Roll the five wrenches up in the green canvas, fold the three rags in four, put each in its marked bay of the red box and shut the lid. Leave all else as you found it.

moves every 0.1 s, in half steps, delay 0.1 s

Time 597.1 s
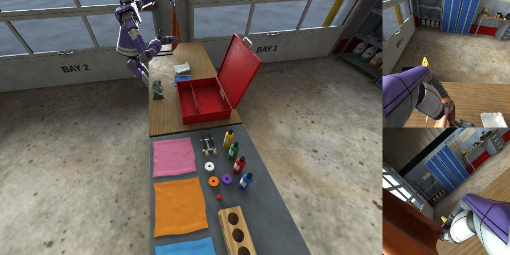C550 R458673712535527590593500464000t516539625i517551625m507543571r490540563e393674609 L455607730504577437410475465000t515459623i518446624m506455563r490457555e394603805

Rm500500497r500500497
Rm500500497r500500497
Rm500500497r500501497
Rm500500497
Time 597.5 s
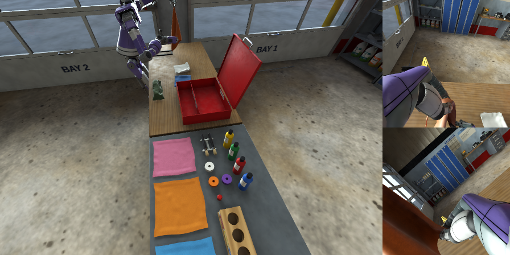C550 R458673712535527590593500464000t515540625i517551626m506543567r490540559e393674609 L455607730504577437410475465000t515459623i518446624m506455563r490457555e394603805

Rm500500497r500501498
Rm500501498r500501498
Rm500501498
Rm500501499r499501499
R499500498m500501499
R502496492494488501500 L499502503497500499500
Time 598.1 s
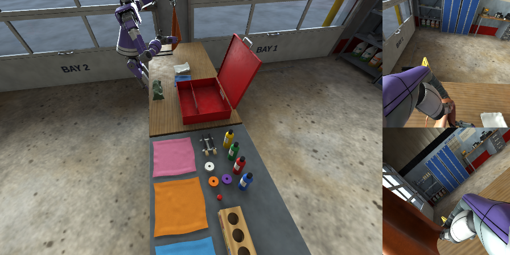C550 R458673712535527590593500464000t515540625i517551626m506544563r490542556e393674609 L455607730504577437410475465000t515459623i518446624m506455563r490457555e394603805

R506490482489474502500 L497502507496502498500
R506484480488470500500e559416434 L497502507496502498500
R503486482490472499500e578388436 L499504505496502498500
R505488481490472499500e584368445 L497504507495502496500
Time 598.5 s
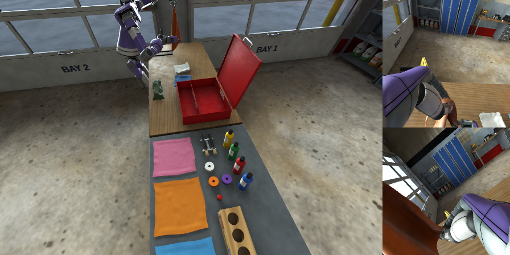C550 R458671710521532592597499478000t515540625i517551626m506545563r489543556e401663600 L455607730504576435409476466000t515459623i518446624m506455563r490457555e392604806

R507490477488472500500e569368459 L497504507495502496500
R509488476487474501500e551376472 L497502507
R507486477487472501500e534392479 L497504507496502498500
R507486477486470499500e521406485 L497506507495502496500
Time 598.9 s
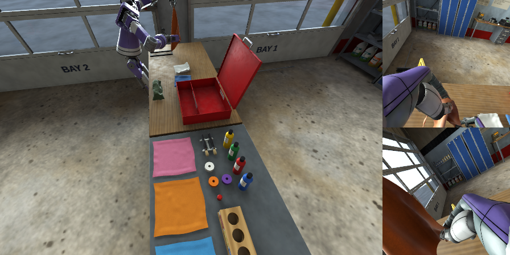C550 R459669706503539592600497498000t515541625i517551626m506545563r489543556e416636592 L454608732505574433408477468000t515459623i518446624m506455563r490457555e390606808

R505486478485470498500e515418491 L497508507495502496500
R506482480486472497500e510426494 L496502505494502494500
R506486480487472498500e508438498 L497508507495502496500
R506484480486472497500e507442500 L499506505495502496500
